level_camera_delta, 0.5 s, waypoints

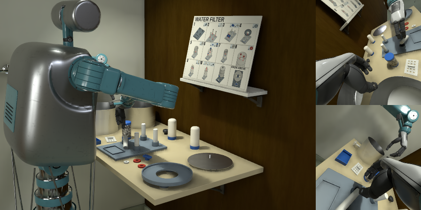R -171 499 1710, 1 99 11, -35 -10 93, 38, tips 15 20 124, 24 73 126, 6 73 125. L -215 426 1969, -1 100 -1, -95 0 30, 36, tips 15 -21 125, 24 -73 125, 6 -73 126. Base. Camera 618, 0 23 97, 100 -1 0

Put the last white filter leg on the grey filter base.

R509514486511437475499t500500500i500500500m500500500 Lt500500500i500500500m500500500 B500500500
